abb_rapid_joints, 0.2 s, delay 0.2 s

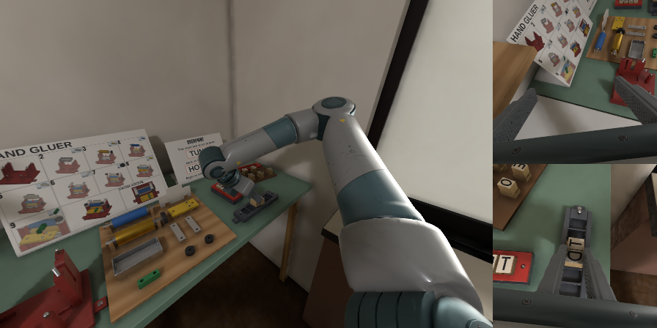R joints 123 45 -123 124 -93 107 153, 515 -400 51, 7 -64 -76, -99 -11 0, 27. L joints 102 63 -54 87 -65 92 -24, 610 372 324, 42 -61 -67, -86 -50 -7, 128. Torso joints 457. Base. Head -38 25. Camera 127 -56 435, 71 -55 -43, -61 -79 0
T_ROB_R: MoveAbsJ [122.8,45.2,-122.9,123.6,-93.3,107.3,153.2], vmax, fine, tool0;
T_ROB_R: g_MoveTo 26.8;
T_ROB_L: MoveAbsJ [101.5,62.9,-54.0,87.3,-65.2,91.8,-24.5], vmax, fine, tool0;
T_ROB_L: g_MoveTo 128.0;
Set_torso [456.8];
Set_base [0.0,0.0,0.0];
Set_head [-37.8,25.1];

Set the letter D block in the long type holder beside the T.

T_ROB_R: MoveAbsJ [121.4,45.3,-123.3,123.9,-94.5,106.7,154.0], vmax, fine, tool0;
T_ROB_R: g_MoveTo 0.0;
